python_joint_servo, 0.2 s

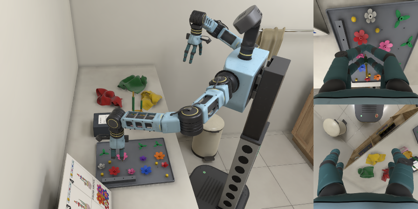R joints 99 24 -63 110 109 -115 2, 345 -51 1189, 0 0 -100, 0 100 0, 112, tips 19 -66 131, 19 66 131, -19 66 131, -19 -66 131. L joints 72 93 -85 80 -87 78 -66, 371 606 934, 0 0 -100, 59 -80 0, 0, tips 19 6 130, 19 -5 130, -19 -10 131, -19 11 131. Torso joints 733. Base. Camera -180 1256 1855, 40 -70 -59, -85 -53 6
right.servo_j([1.721, 0.419, -1.102, 1.919, 1.908, -2.010, 0.038])
right.gripper.move(0.112)
right.move_thumb(0.019, -0.066, 0.131)
right.move_index(0.019, 0.066, 0.131)
right.move_middle(-0.019, 0.066, 0.131)
right.move_ring(-0.019, -0.066, 0.131)
left.servo_j([1.259, 1.620, -1.479, 1.403, -1.521, 1.353, -1.157])
left.gripper.move(0.000)
left.move_thumb(0.019, 0.006, 0.130)
left.move_index(0.019, -0.005, 0.130)
left.move_middle(-0.019, -0.010, 0.131)
left.move_ring(-0.019, 0.011, 0.131)
torso.move(0.733)
base.move(0.000, 0.000, 0.000)

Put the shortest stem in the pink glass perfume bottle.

right.servo_j([1.721, 0.420, -1.102, 1.921, 1.908, -2.009, 0.038])
left.servo_j([1.260, 1.635, -1.460, 1.504, -1.540, 1.371, -0.868])
left.move_thumb(0.019, -0.001, 0.127)
left.move_index(0.019, 0.005, 0.124)
left.move_middle(-0.019, 0.004, 0.124)
left.move_ring(-0.019, -0.003, 0.124)
